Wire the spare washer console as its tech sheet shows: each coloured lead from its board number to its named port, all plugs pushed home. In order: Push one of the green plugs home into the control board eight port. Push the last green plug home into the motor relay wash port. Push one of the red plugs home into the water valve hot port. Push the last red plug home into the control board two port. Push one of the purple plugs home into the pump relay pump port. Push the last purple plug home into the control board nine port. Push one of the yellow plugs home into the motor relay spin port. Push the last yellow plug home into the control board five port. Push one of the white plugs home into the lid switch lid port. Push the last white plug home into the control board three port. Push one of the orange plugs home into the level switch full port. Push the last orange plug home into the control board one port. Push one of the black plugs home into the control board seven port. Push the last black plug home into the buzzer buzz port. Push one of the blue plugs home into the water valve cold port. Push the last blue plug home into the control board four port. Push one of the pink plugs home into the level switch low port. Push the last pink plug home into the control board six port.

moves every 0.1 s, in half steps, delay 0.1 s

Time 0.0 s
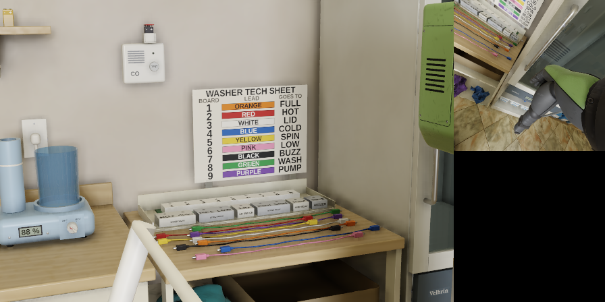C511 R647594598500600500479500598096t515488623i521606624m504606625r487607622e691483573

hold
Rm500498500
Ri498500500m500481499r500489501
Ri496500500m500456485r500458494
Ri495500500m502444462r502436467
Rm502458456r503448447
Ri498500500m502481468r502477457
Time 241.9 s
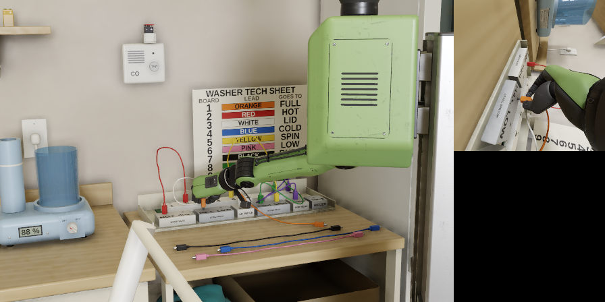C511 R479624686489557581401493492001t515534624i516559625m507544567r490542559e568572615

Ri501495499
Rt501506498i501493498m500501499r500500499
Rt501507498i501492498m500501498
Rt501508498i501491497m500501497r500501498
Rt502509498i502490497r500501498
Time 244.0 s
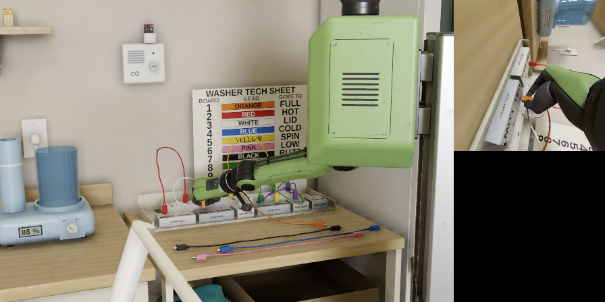C511 R479625686488557581401492491000t513537623i516558625m507545563r490543556e567573614

R512522500497498496500
R511522501497500496500
R511520506
R511520508
hold
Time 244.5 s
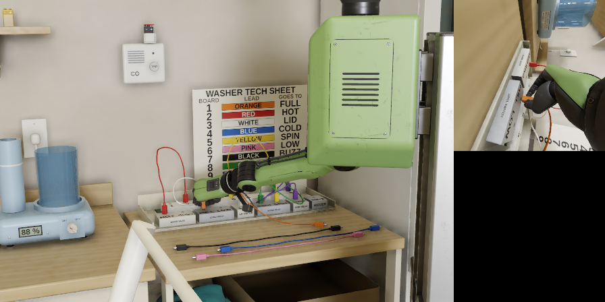C511 R480625686487557581401492490000t513538623i516559625m507545563r490543556e567573614

Rt509529486
hold
hold
R510522508497504496500
R509524509
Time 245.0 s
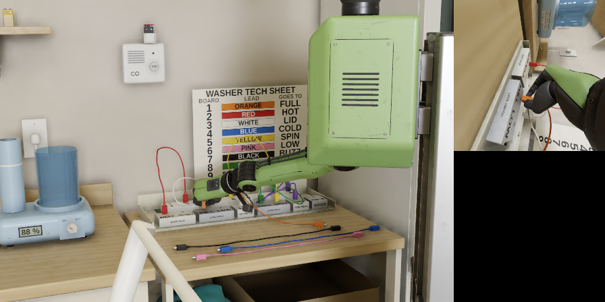C511 R480625686487557581401491490000t514537623i516559625m507545563r490543556e567573614

R510526510497504496500
Rt506530485
R511526504497502496500
R511522501497500496500
hold
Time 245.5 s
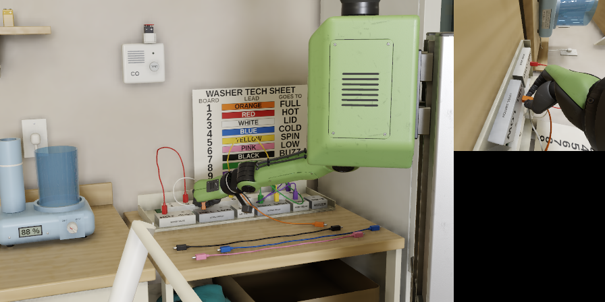C511 R480626686487557581401492490000t513538623i516559625m507545563r490543556e567573614

R512518507
R511518508
hold
hold
hold
hold
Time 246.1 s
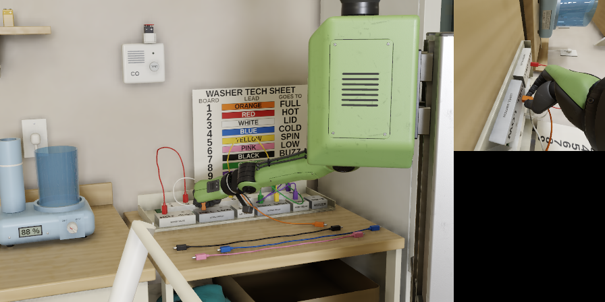C511 R480626686487557581401491490000t513538623i516559625m507545563r490543556e567573614

R506510506499502497500t503515494i503482493
R502504505501500498500t500501500i500499500
R498500504t500499500i500501500
R499492502501498498500t500498500i500503500
R505470487503490499500t500497500i500503500
R511446467504482497500t500494500i499505500m500500502r500499502
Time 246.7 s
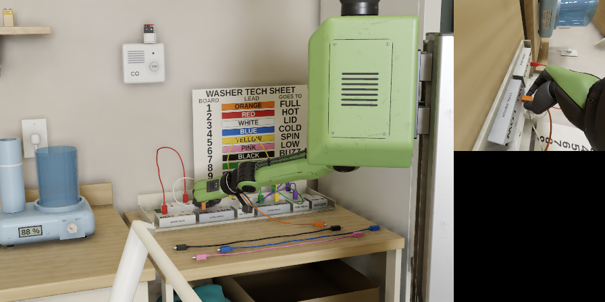C511 R480625686486557581401492489003t513535623i516562626m507545563r490543556e569571615

R514426446502480492500t501494501m500499505r500499505
R511420435498486487500t501495501m500499504r500499505
R502428437498502487500m500499507r500499505
R499442452499518490500t501499500m500500504r500499505
R503458474497530496500m499501504r500499505
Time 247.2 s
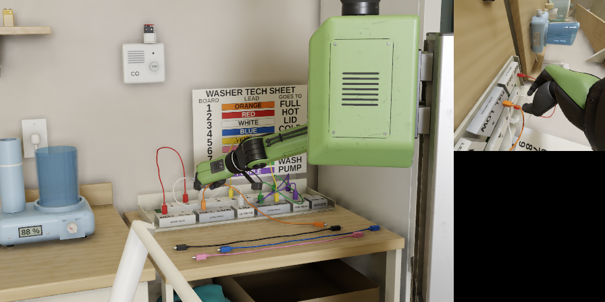C511 R481608673484558580402500481011t514528624i515567626m507543570r490541562e579551625

R509474496498536499500m499500502
R517484507498540499500m500500502
R521488507498540499500m500500502
R527488508496540498500m500500502
R534490509496538498500
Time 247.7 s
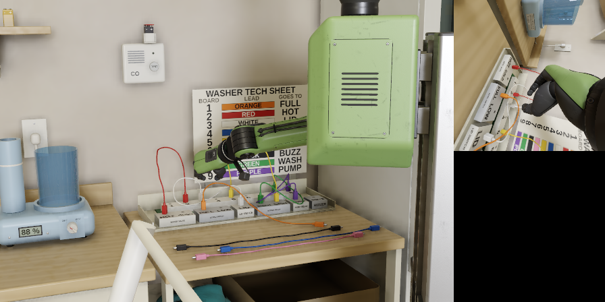C511 R486602672511559580401501513011t515528624i515567626m506543573r490540566e576557623

R543490510497538496500
R549490511499538497500
R551492512499538497500
R553492511500540496500
R554494509500540496500
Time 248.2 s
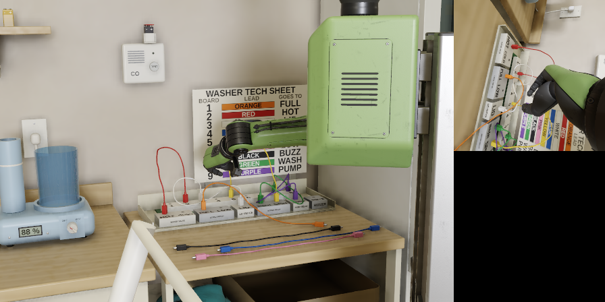C511 R499600674538560570411504546011t515528624i515567626m506543574r490540566e574558623

R554496509501540498500
R555500508501538498500
R557504504501538498500
R558508502499540497500
R557510500499540497500
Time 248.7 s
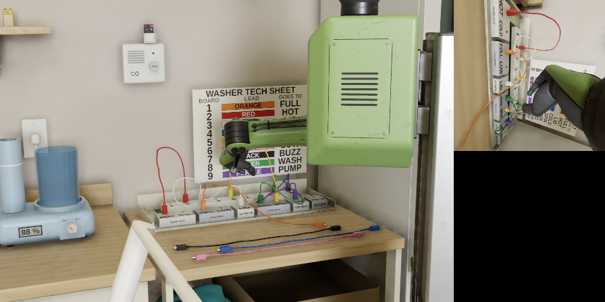C511 R514600675561559552432505573011t515528624i515567626m506543574r490540566e573559623

R558516498501538498500
R559520496501538498500
R560526494499538497500
R561532493499540497500
R563536489502540496500
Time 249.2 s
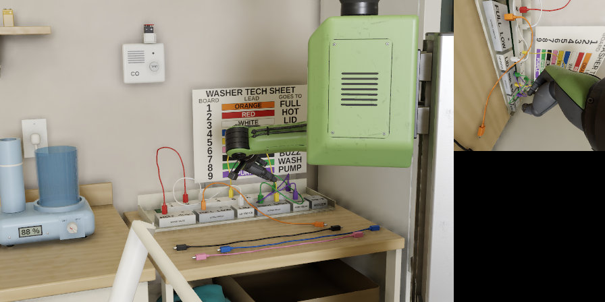C511 R530606673577558528461506592011t515528624i515567626m506543574r490540566e573562621

R564538487502538496500
R563542485503538495500
R563542485503538495500
R561542485503538495500
R559540484504538493500
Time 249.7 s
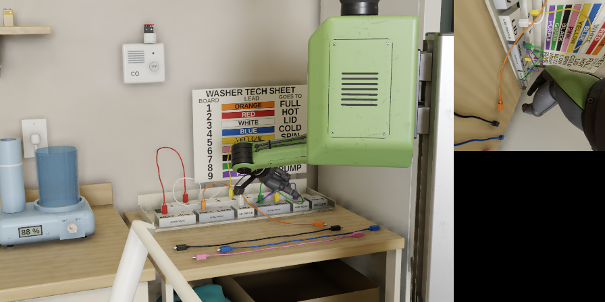C511 R546616669584555501495505600011t515528624i515567626m506543574r490540566e573568617

R555542482506538494500
R552542485506536497500
R535542490506528501500
R521538495505520503500
R508524498503510504500
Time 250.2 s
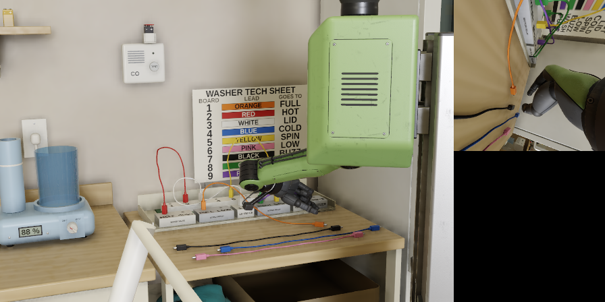C511 R558627664582553478525501597011t515528624i515567626m506543574r490540566e570573614

hold
hold
R501500498500500500500
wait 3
R499510511501500503500
R499520522502498508500
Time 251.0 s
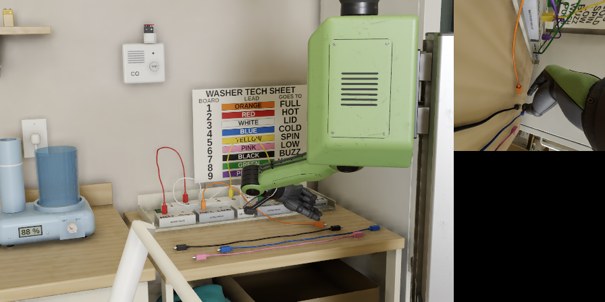C511 R559629664581554476528500596011t515528624i515567626m506543574r490540566e569573613

R500526525504498509500
R499526522504500509500
R499522513502500508500
R499516506
hold
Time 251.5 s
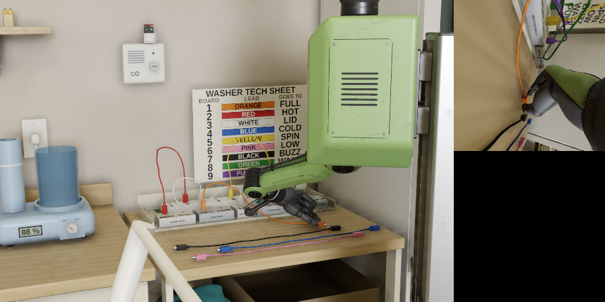C511 R559636669576561478528500596011t515528624i515567626m506543574r490540566e566574613

hold
hold
Rt500504501i501493500
hold
Rt500504500i501493499
R500500500t500506500i501493500
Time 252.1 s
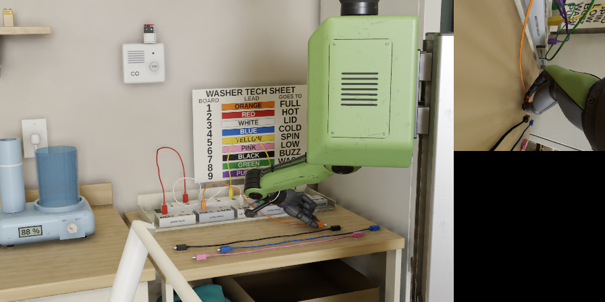C511 R559636670576561478528500596005t515532625i516560626m506543574r490540566e566574613

Rt500506500
Rt500501500i500499500
Rt501505498i501495498m500500499
R500500500500500500500t501508496i501492496m500500497r500500497
R500500500t501505498i501495498
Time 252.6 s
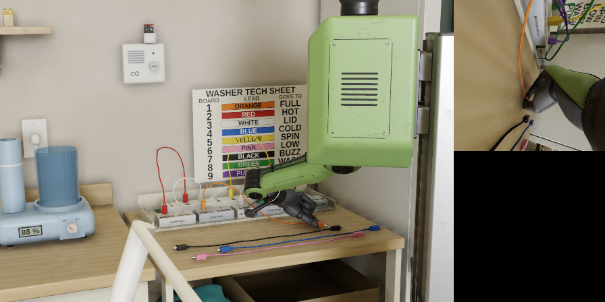C511 R559636670576561478528500596002t515534625i516558626m506543573r490540565e566574613

Rt501507498i501493498m500500497r500500497
R500500500i501494499m500500497r500500497
Rm500500497
hold
R500498500m500500498r500501498
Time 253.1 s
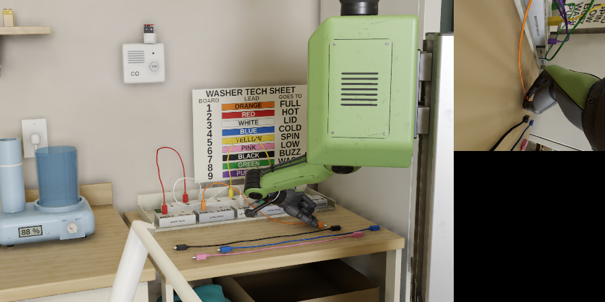C511 R559636670576561478528500596002t515534624i516557626m506544569r490540561e566574613

R500494500
R497478501500500496500
R493452505500500491500
R478428511504496493500
R461416517508492498500
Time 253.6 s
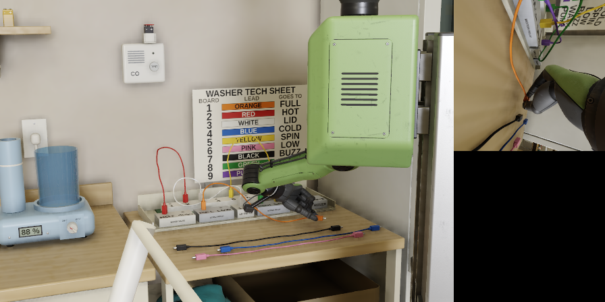C511 R557627671579558479527498596002t515534624i516558626m506544568r490541559e567571615

R445414522513488505500
R433416522517486511500
R427420521518486517500
R423424519518488521500
R421426518519490524500
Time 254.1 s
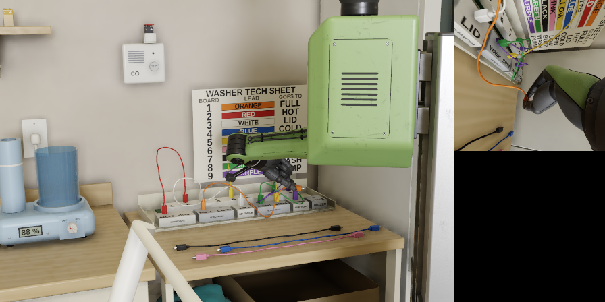C511 R540607677573569497517487598002t515534624i516558626m506544567r490541559e566564621

R420428517517492528500
R421434518515496531500
R422440521516498534500
R423448524515500535500
R426454526512500536500
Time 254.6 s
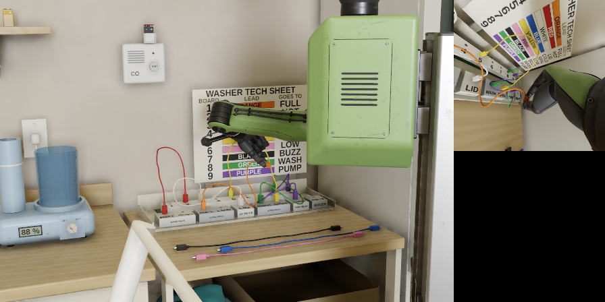C511 R518591683551586510518478596002t515534624i516558626m506544567r490541559e558559625

R428464527509502537500
R428470527508504539500
R431476526507504538500t501508498i501492497m500500499
R430476528507504538500t501509498i501491497m500501498r500501499
R430478528507504538500t501510497i501490496r500501498
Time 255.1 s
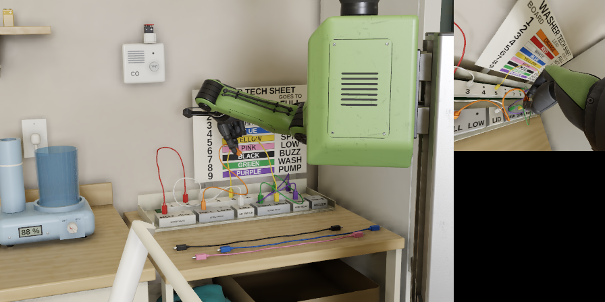C511 R499583690520597515529479593002t515534624i516557626m506544567r490542559e546558625

R430478528507504538500t502512497i502489496m500500497
R430478528505504537500t502513497i502488496m500500497r500501498
R430476528506504540500t502513496
R432474529507504538500
R434472528507504538500i502487495
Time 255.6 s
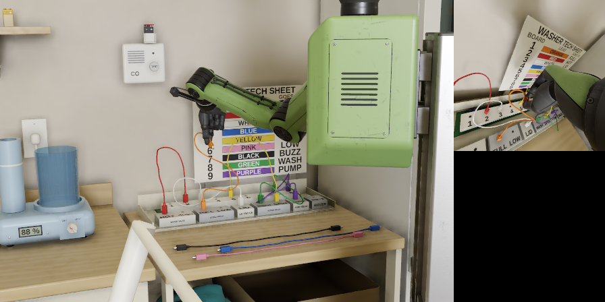C511 R480578698488597520538486591001t515534625i516557626m506545563r490543556e535555624

R436468529507504538500
R437468527508504539500
R438468525507504538500
R438470525507504538500
R445474522506502535500t501511497i502490496
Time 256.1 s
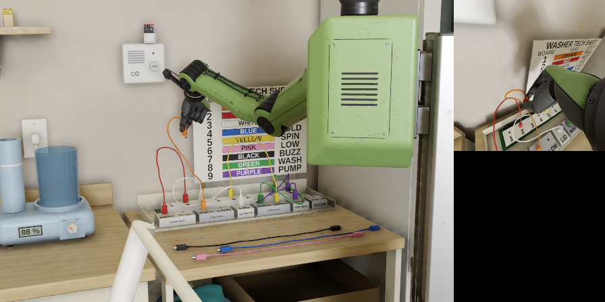C511 R463569705457587525545496589001t515534625i516557625m506545563r490543556e526551623

R457480515503502527500t501512497i502489496
R473486508502502517500t501511497
Rt501508498i501493498
R497498501t502507498i501494498m500500501r500499501
Rm500500502r500499502
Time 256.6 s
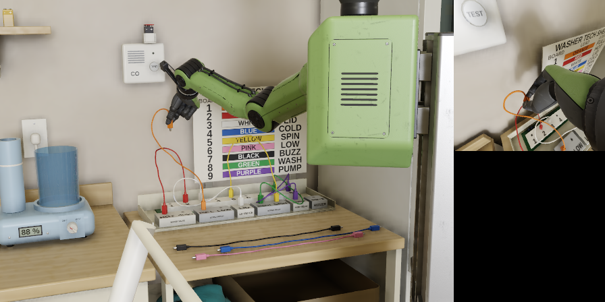C511 R456566708446579527546501589002t515534625i516557626m506545563r490543556e522549622

Rm500500503
Rt501507498r500499502
hold
R501508498e500510500
R500522500e500524500
R498538499e500540500
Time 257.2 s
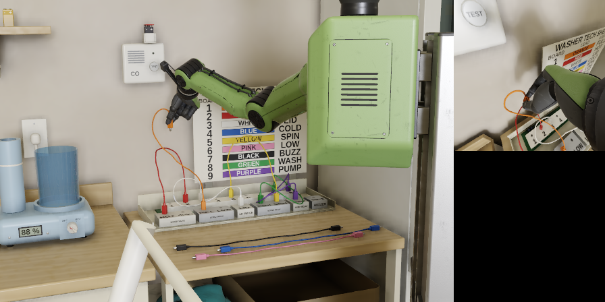C511 R456567708446579528546500589002t515534625i516557626m506545566r490541559e522551622

R498550499e500548500
R498560499e503552499
R500552500e503548499
R500548500e500546500
R500544500e502546501
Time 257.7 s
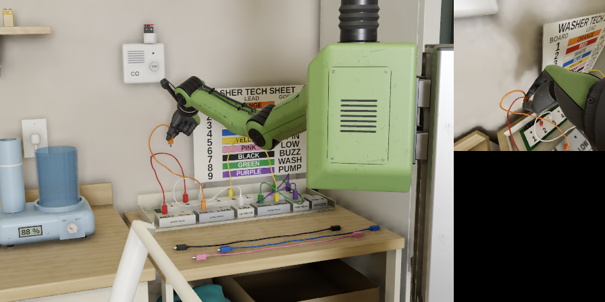C511 R456580708446579527546501589002t515534625i516557626m506545566r490541559e523563622

R500546500e500548500
R500546500e502548501
R500546500e500548500
R501542498e500546500
R499532497e499542502
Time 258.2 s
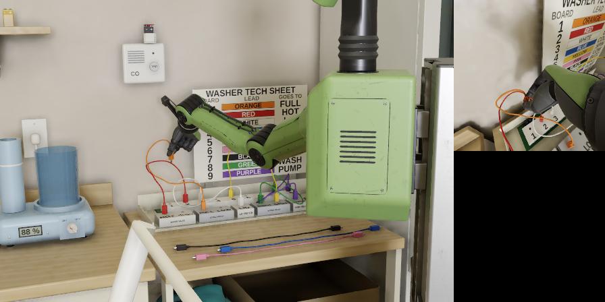C511 R456593708446579527546501589002t515534625i516557626m506545566r490541559e523576622

R498518499e499526502
hold
R500498500
hold
hold
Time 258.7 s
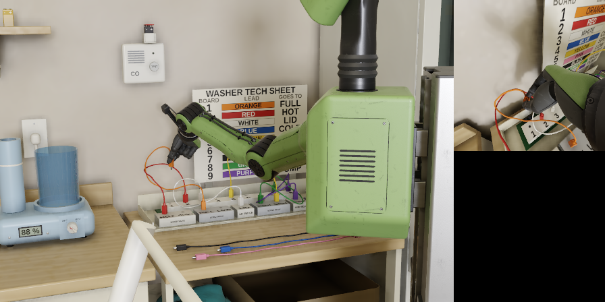C511 R456596708446579527546501589002t515534625i516557626m506545566r490541559e522579622

hold
R498522499500498500500
R498544499
R498574499503496499500
R499588502503494499500
